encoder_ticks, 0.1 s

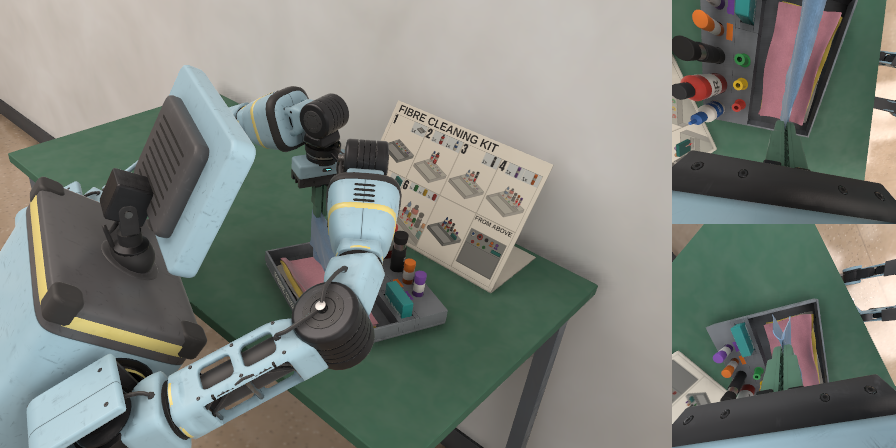R joints 152 12 -84 71 -70 108 -27, 546 -50 181, 1 0 -100, -100 1 -1, 2. L joints 149 25 -81 79 108 -112 -30, 545 134 179, 0 0 -100, -100 0 0, 2. Torso joints 252. Base. Camera 87 -918 920, 35 75 -56, 92 -39 6
3773,2188,1096,2852,1250,3279,1746,2,3746,2328,1130,2949,3277,779,1706,2,252,0,0,2048

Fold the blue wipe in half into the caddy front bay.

3772,2184,1095,2844,1248,3280,1741,3,3745,2327,1129,2943,3275,778,1700,2,252,0,0,2048
